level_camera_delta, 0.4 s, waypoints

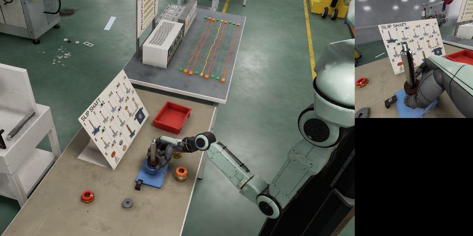R -14 1067 924, -56 76 -31, -49 0 87, 42, tips 19 14 149, 20 98 150, 8 52 89, -13 48 80. Base. Camera 1967, 5 66 75, 100 -8 0

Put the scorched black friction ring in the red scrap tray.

R500500500500500500492t500507500i500493500m500501499r500500499 B500500500
